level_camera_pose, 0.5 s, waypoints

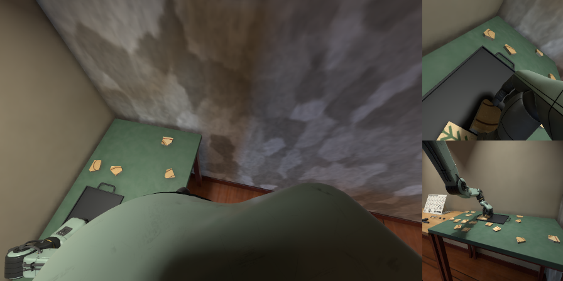R -570 916 77, -4 99 -13, 26 14 96, 41, tips 20 14 149, 19 94 150, 8 55 76, -13 52 68. Base. Camera 945, 0 85 53, 100 0 0
R358729269496599487526514596041t500500500i500500500m500500500r500500500 B500500500

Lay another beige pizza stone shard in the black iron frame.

R359729269496599487526514596026t501511499i501489499m500499500r500499500
